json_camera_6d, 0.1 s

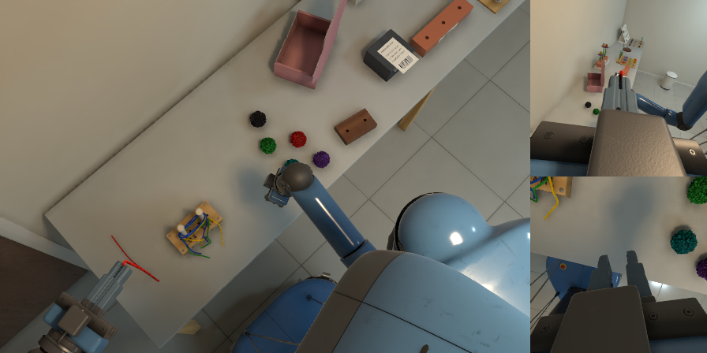R 20 45 1452, -25 19 95, 38 -89 27, 22. L -230 153 828, 54 -77 33, 84 52 -17, 2. Base. Camera 2366, 0 -30 -95
{"right": {"position": [0.020, 0.045, 1.452], "rotation": [-0.891, -0.426, -0.156, 0.375, -0.885, 0.275], "gripper": 0.022}, "left": {"position": [-0.230, 0.153, 0.828], "rotation": [0.046, -0.370, -0.928, 0.837, 0.521, -0.166], "gripper": 0.002}, "base": [0.000, 0.000, 0.000]}

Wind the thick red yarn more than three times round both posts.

{"right": {"position": [0.021, 0.045, 1.452], "rotation": [-0.891, -0.426, -0.156, 0.375, -0.885, 0.275], "gripper": 0.022}, "left": {"position": [-0.212, 0.127, 0.769], "rotation": [0.021, -0.336, -0.941, 0.816, 0.550, -0.178], "gripper": 0.000}, "base": [0.000, 0.000, 0.000]}
